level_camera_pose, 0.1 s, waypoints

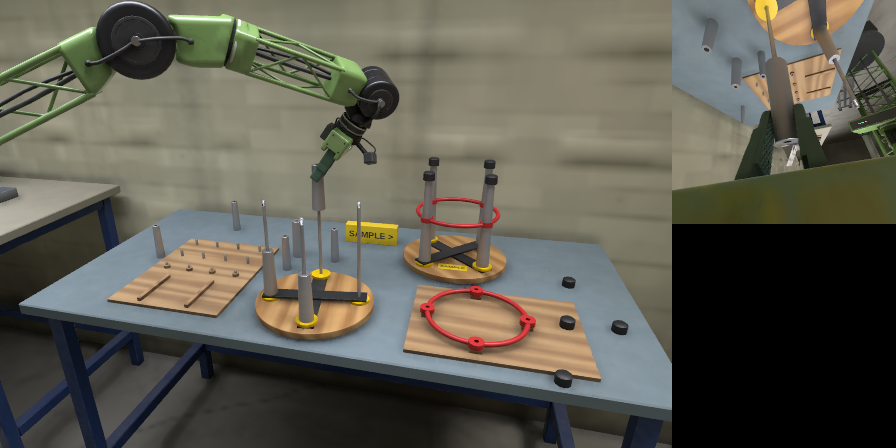R -54 307 1058, -55 82 17, -29 0 -96, 25. Base. Camera 584, -1 37 93, 100 2 0
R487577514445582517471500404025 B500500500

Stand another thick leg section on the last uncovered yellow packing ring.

R487593514444581517470500404000
